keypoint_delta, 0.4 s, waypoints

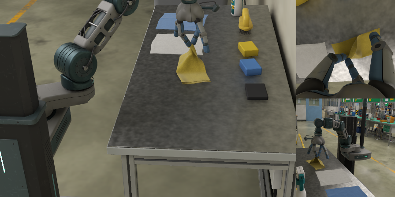R 131 736 1754, 4 100 2, -85 4 -53, 0, tips 0 -9 160, 97 0 156, 0 9 160, -98 0 156. Camera 837, -2 49 87, 100 4 0

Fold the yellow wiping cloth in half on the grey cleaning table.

R522506495502501495499501500t500514493i500500500m500481490r500500500
